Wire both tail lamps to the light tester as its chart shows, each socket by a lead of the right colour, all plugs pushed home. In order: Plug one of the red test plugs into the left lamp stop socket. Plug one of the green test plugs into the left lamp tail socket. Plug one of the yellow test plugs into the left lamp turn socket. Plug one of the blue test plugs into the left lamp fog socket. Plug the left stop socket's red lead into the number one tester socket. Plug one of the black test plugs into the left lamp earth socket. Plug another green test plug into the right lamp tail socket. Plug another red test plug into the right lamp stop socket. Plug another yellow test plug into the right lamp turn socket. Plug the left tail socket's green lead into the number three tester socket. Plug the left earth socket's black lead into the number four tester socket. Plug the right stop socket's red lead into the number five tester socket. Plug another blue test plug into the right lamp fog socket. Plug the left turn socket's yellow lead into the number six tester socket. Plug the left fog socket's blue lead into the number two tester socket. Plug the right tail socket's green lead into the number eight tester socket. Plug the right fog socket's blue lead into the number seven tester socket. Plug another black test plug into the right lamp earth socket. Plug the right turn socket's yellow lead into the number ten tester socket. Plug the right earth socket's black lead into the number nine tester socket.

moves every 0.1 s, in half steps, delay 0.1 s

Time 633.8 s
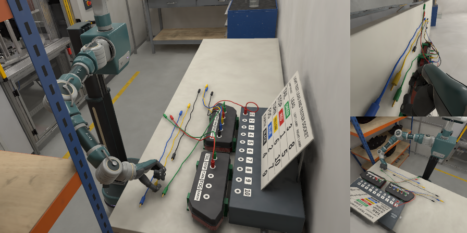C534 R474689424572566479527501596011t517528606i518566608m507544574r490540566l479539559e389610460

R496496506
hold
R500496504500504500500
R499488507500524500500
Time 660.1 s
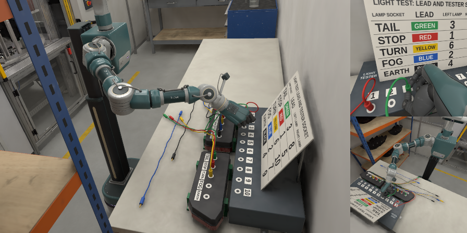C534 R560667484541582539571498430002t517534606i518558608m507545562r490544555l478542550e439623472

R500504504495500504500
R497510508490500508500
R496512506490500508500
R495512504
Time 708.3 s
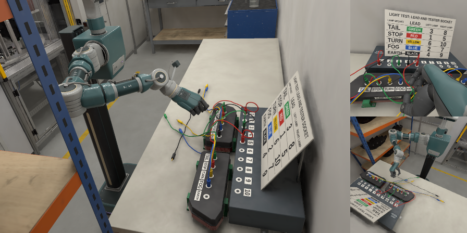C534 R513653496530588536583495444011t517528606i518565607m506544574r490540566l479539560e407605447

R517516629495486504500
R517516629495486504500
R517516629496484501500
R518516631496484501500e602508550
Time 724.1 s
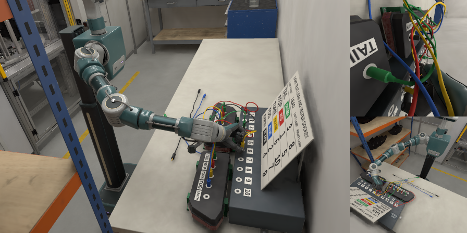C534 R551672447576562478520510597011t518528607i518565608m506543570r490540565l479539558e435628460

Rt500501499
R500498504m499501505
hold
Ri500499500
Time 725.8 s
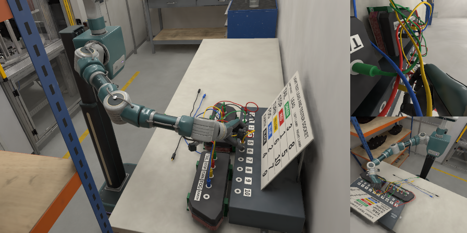C534 R552666446576563484520500598011t518529606i517566608m506544575r490541566l478539560e438625461

hold
R496500501m500500499
hold
R496500501
Rm501499500
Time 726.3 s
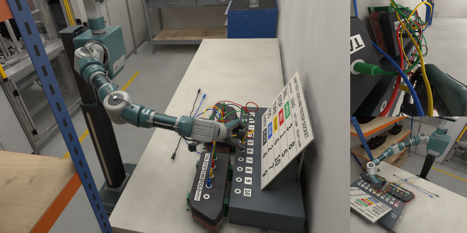C534 R551667446576563484520500598011t518529606i517566608m506544574r490541566l478539560e437625461

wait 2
R496498501501502502500
R494498500
Rm499500500
R494498502502500499500
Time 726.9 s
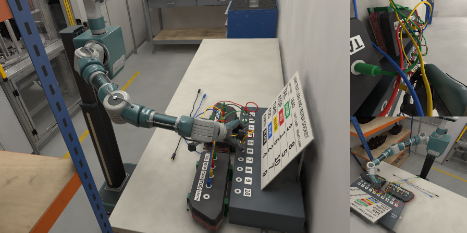C534 R551667446576563484521500598011t518529606i517566608m507543574r490541566l478539560e437625461

hold
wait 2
Rm500501500
R498496505
hold
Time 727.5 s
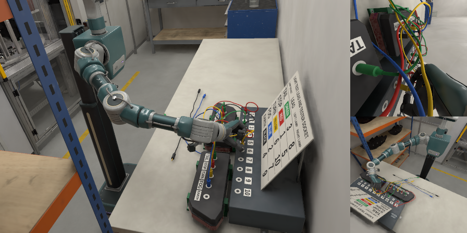C534 R551667446576563485521499598011t518529606i517566608m506544574r490541566l478539560e437625461

Ri500499500
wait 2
Rt500505500i501495500
hold
Ri501495500
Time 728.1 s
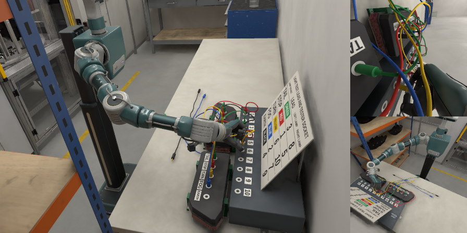C534 R551667446576563485521499598008t518531606i518564608m506544574r490541566l478539560e437625461

Ri500495500
Rt500501500i500495500
Rt500501500i500495500
Rt500503500
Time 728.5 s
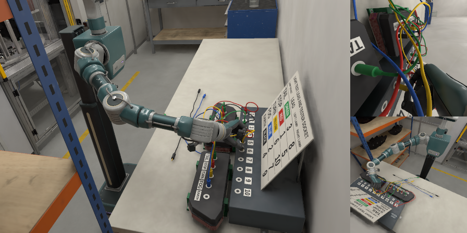C534 R551666446576563485521499598002t518534606i518558608m506544574r490541566l478539560e437625461

Rt500503500i500500499
Rt500503500
Rt500502498i501495497
Ri501494498m500499498r500500498l501500498
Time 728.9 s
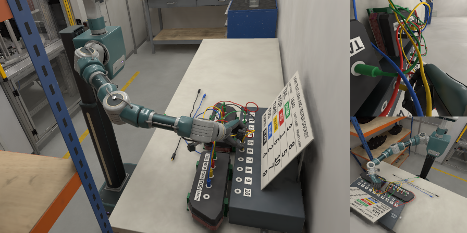C534 R551666446576563485521499598000t518536606i518558608m506544575r490541566l478539560e437625461

Rt500502498i501493498m500499497
Rt500504498m500500497r500500497l501500497
Rt500505497i501493497m500500497
Rt501506497m500500497r500500498l500501498
Rt501507497i502492496r500501498
Rt501508496l500501499
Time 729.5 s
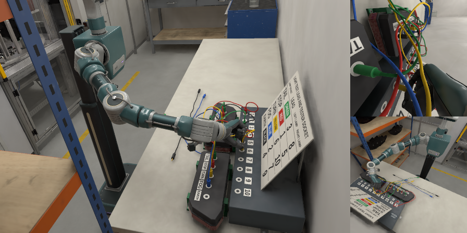C534 R551666446576563485521499598000t518535606i519556608m506544570r490540562l479540556e437625461

Ri502491495m500500499r500501498l500500499
R498504501
R498510501t500510495i501489494m500500499l500500499
R496514501
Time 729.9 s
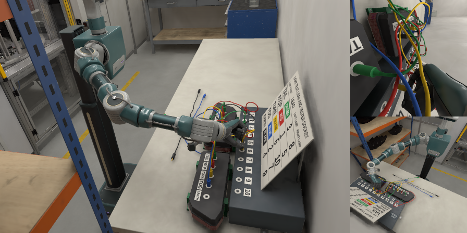C534 R551666446576563485521499598000t518535606i519556608m506544569r490542560l478540555e437625461

R496518501t501511494i502488493m500500498r500500499
R498522501
R498524501
R496526501t503512493i503487493m500501499r500500499l500500499
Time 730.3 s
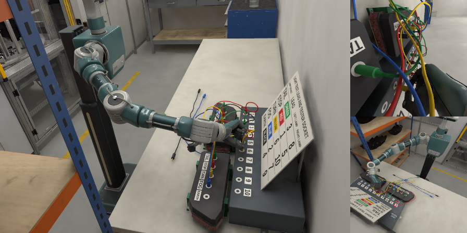C534 R551667446576563485521499598000t517535606i519556608m506544567r490541560l478540554e438626462

R496528501
R497528499t503514492i503486492r500501498l500501499
hold
Rt502515492i503485492m500500499l501501499
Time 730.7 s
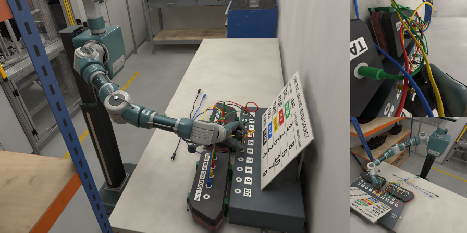C534 R551668446576563485521498598000t517535606i519556608m506545566r490542558l478541553e439627462

hold
Rt503516491i504484491
R496514501t502508496i502491496
R497504503t500500499i500499500m500500501l499500500
R498498505500500500500t500499500i500501500
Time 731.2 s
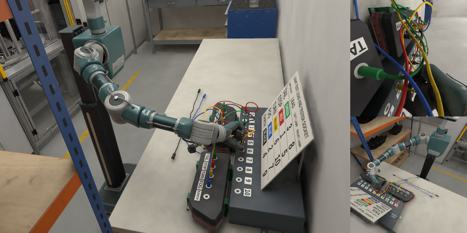C534 R551668446576563485521498598000t517535606i519556608m506544565r490542558l479541553e438627462

Rt500498500i500502500
Rt500497501i500503500
R498498505t500496500i500503500
R486488508500500506500t500494501i498508500m500499503r500499503l501499502
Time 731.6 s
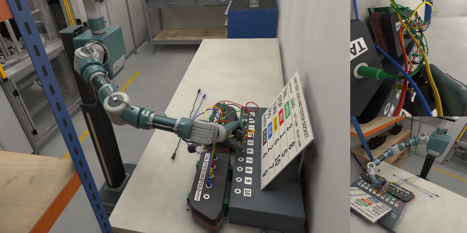C534 R551668446576563485521498598003t517533606i519558608m506544566r490542558l478541553e437627461

R466474511504500520500t500496500m500499505r500498504l501499503
R453458512508498536500i499505500m500500506r500497504l501498505
R453444512512498551500i500501500m500500505r500498503
R461428520514502557500r500499503e546428518
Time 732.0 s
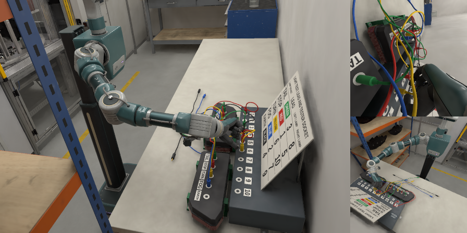C534 R545664447567573487521499598011t517528607i517566608m506544570r490540561l478540556e435622459

R469412532518510555500m500500502l500500502e546428525
R475422551520518544500e522450511
R481454576519524527500r500501501e484482487
R482482595519528514500r500501501e458504471
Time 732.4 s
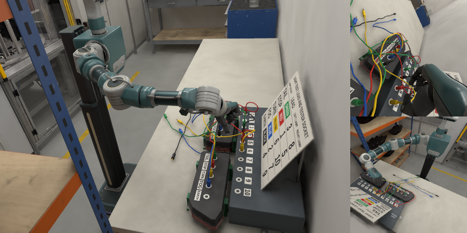C534 R538650454535594495528495596011t517528606i518566608m506544574r490539564l478539559e441609461

R482496613519532510500r500501501e454508471
R485506629522536511500r500500501e459506478
R486510639522536511500
R485512640522536511500
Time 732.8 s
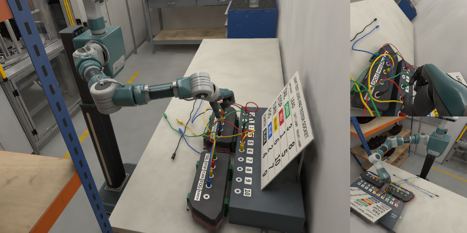C534 R534648476525597501550486585011t517528606i518566608m506544574r490540565l478539559e431609455

R484512638522538511500
R482512634522538513500e503490501
R483510631524538512500e516480507
R483510631522536511500
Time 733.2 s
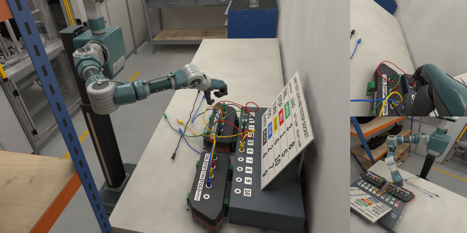C534 R530651509518598511575479563011t517528606i518566608m506544574r491540566l478539559e430607454

R483512630522536511500
R485510629522536511500
R485512629522536511500
R483512631520538512500
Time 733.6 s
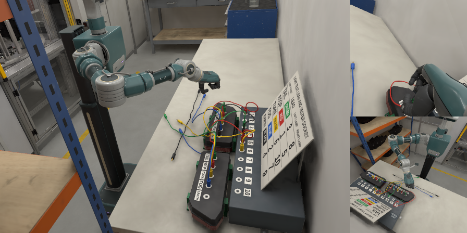C534 R528653533515597521588477542011t517528606i518566608m506544574r491540566l478539559e437605458

R484512633520538512500e568566557
R484512633522538511500
R483520630522540511500
R483530625522542511500
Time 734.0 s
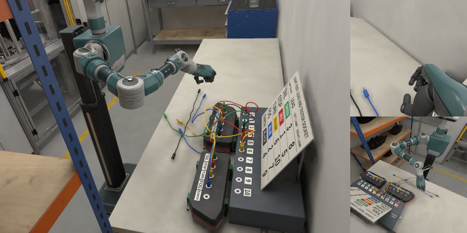C534 R524657565514593533598482510011t517528606i518566608m506544574r491540566l478539559e455620474

R485554603524542512500e545572585
R489578571524540512500e520578567
R493596535519536510500e497582546
R494604513516532509500e481580529
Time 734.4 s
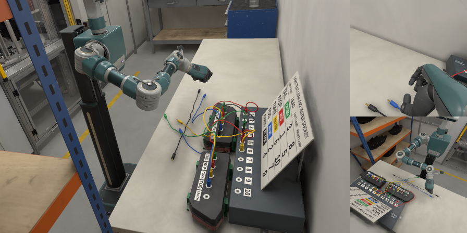C534 R522669584517588544597492479011t517528606i518566608m506544574r491540566l478539559e461636489

R497600503514524507500e475568519
R496590501510516504500e475556514
R498562501
R498528501
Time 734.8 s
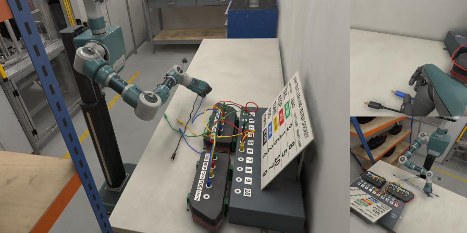C534 R521687585520585549593499464011t517528606i518566608m506544574r491540566l478539559e457646492

hold
hold
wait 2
R501500502
hold
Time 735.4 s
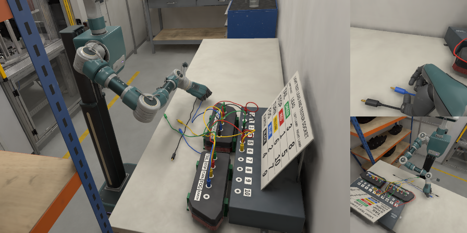C534 R521691585520585549593499463011t517528606i518566608m506544574r491540566l478539559e456648493

R501500502
hold
hold
R500502504t501501500
R505514517t501502499i500499499
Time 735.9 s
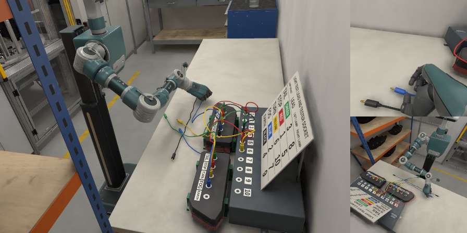C534 R522691585521585549593499463011t517528606i518566608m506544574r491540566l478539559e456648493

R507528529500496500500t501504498i501496498m500500498r500501499l501500499
R507534529t500501500i500499500m500500501r499500500l501500500
R503532518t500503499i500497499m500500499r500500499l500500499
R499518509t500505499i500495499m500500497r500500497l500500497
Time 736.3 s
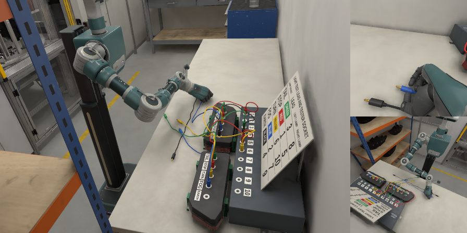C534 R524697589520584550594499465007t518531605i518563607m506544574r490540565l479539559e456651498

Rt500499501i500501501m500500501r500500501l500500501
Rt499498502
R499512503t499496502m500500502r500500503l500500502
R499512503501500502500m500500501l500500501
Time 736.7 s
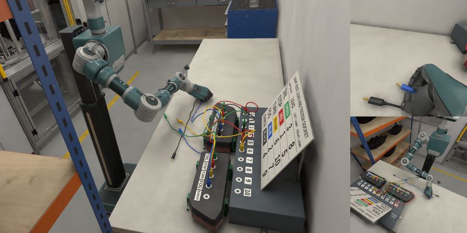C534 R523697590520585550594499465005t518532605i518563607m506543574r490540565l479539559e456651498

Rt499496502
Ri499502502
Rt499496502r500501501
Rt498496502
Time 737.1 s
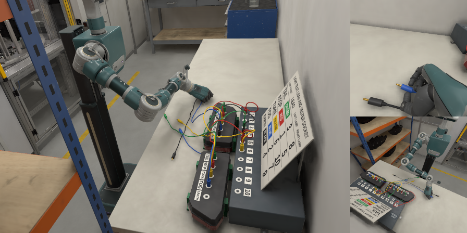C534 R524697590519585550594499465007t518531606i518563607m506543574r490540566l479539560e457651498

Rt498496502i499503502
hold
hold
Rt498496502i499503502
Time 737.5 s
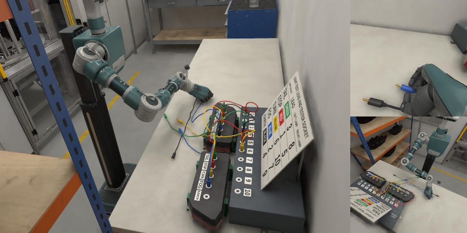C534 R524697590519584550594499465008t518530606i518563607m506543574r490540567l479539560e457651498

Rt499499502i500499502
Rt499502501i500496501
Rt499503501
Rt499504500i500495500r500500499
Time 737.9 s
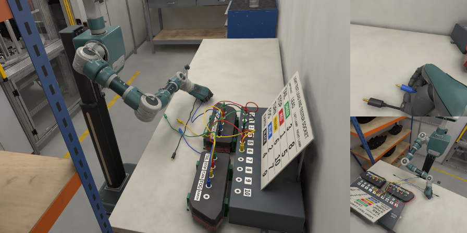C534 R524697590519584550594499465006t518531606i518561608m506543574r490540567l479539560e457651498

Rt500504500i501495500
hold
R498514501t499502499i500498499
Rt500509496i501492496m500500497r500500498l500500498
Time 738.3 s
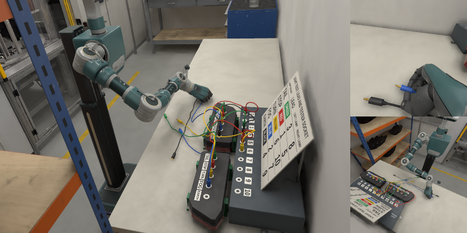C534 R524697590519584550594499465002t519533606i519557608m506543574r490540566l479539560e457651498

Rt501516491i503486491r500500497l501500497
Rt501518490i503484490m500500497
Rm500500497r500500497l501501497
Rm500500497r500500497
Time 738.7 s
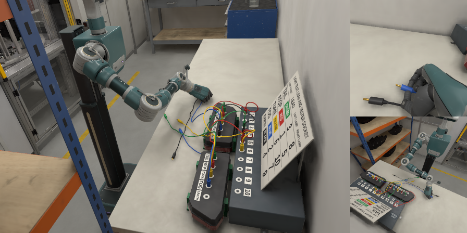C534 R524697590519585549594499465000t519535605i519556606m507543571r490540564l479539557e457651498

Rt501517491i503484491m500500497l500500498
Rt501517491m500500497r500500497l500500498
hold
Rm500500497r500501497l500501498
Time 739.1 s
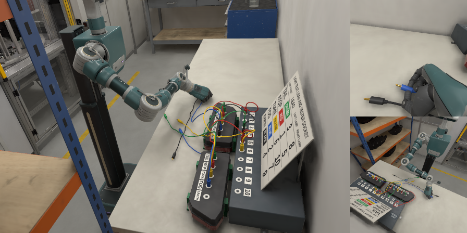C534 R524697590519585550594499465000t518535605i519556606m507543567r490540560l479540554e457651498

R494510502
R494500502m500500497r500501497l500501498e504494499
R494488502
R496472501
R498462501t501514493i503486492m500501499r500501499l500501499
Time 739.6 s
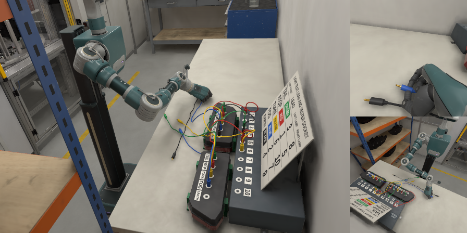C534 R524696590519585550594500465000t518535605i519556607m507543564r490541557l478541552e457650498

R498472501t501510496i502490495m500501499r500501499l500501499
Rt501508497i502492496m500501499
Rm500501499r499501499
Rt501509496m500501500
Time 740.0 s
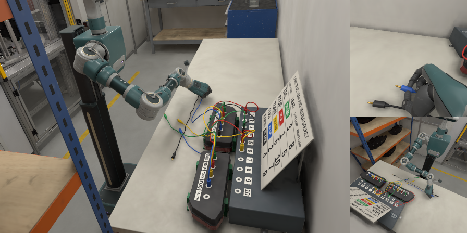C534 R523691590519585550594500465001t518534606i519556608m507545562r490542556l478542551e458648497

hold
hold
hold
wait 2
R496448489486490493500e515460483
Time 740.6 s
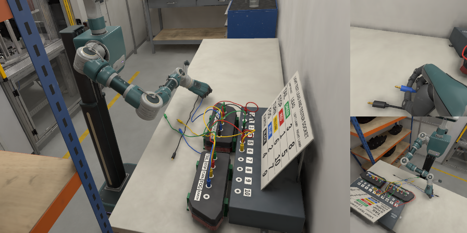C534 R523691590519585550594500465001t518534606i520556608m507545563r489543556l478542551e458648497

R491398471473478487500e524422463
R482390443468472485500t501510495i500490495e508412434
R472414414468472485500t502512494i501489494e482418412
R466436393468472485500t502514493i502487492e457426399
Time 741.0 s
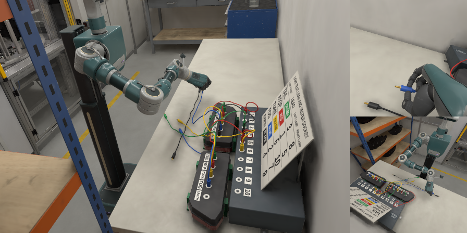C534 R522675583520590539597488478001t518534606i519556608m507545563r489543556l478542551e461636490

R464452383470472484500t502515492i503486491e437430396
R463462381471472486500t503517490i501484489
R466462382471474486500t503518489i503483488
R473462384468472485500e400438415
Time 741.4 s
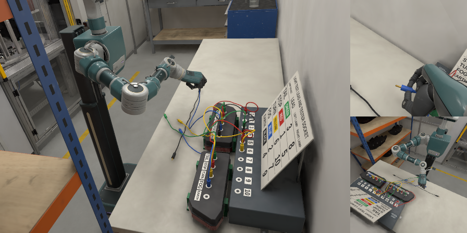C534 R514663554526594521596473505001t518535606i519556608m507545563r489543556l478542551e443619463

R483460382468472485500t502514493i503486492e393438426
R504458385465470484500t501512494i502488493e402442444
R525458389465468482500t501508497i502492496e420446461
R552458398462466481500t501509496i501490495
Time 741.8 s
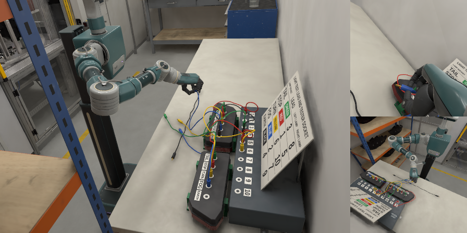C534 R512656531533594506590466528001t518535606i520556608m507545563r489543556l478542551e427609453

R573458408464468480500t501511494i499489493
R591460425465470482500t502513493i501487492
R599464441468472485500t502515491i502485490e541440522
R594470456473476487500t502517490i502484489e548436528
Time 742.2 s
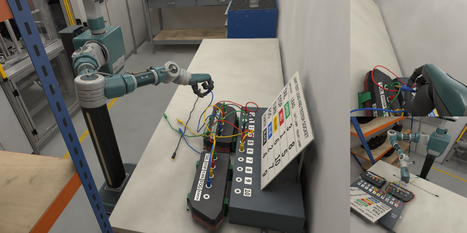C534 R530646509548587490573467560001t518535606i518556608m507545563r489543556l478542551e425595453

R581474466478480487500t502518489i504483488
R572478471480484488500t502518490e546470529
R572480471480484488500e543508522
R575482472478482487500e545550516
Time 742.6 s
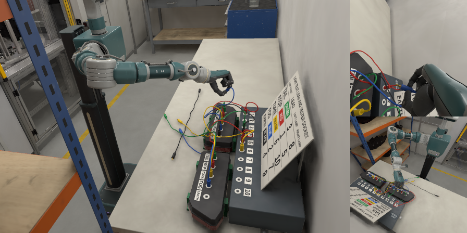C534 R546641502556582484562471573000t518535606i519556608m507545563r489543556l478542551e432588457

R575490472476480488500e543570517
R562524477473476487500
R547562483470472484500
R524590490469474482500
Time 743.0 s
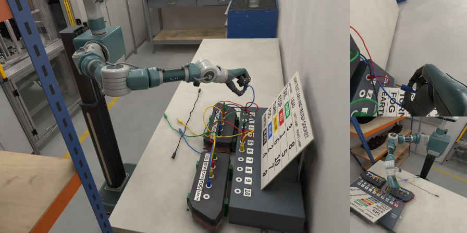C534 R562641495565574480549480585000t518535606i519556608m507545563r489543556l478542551e442600461

R506598498474478484500
R497586503483486490500t502516491i504484489e502566510
R495568504491492493500t501512494i503488493m500500499e502548510
R497540503t500508497i502491496r500501499e499530507
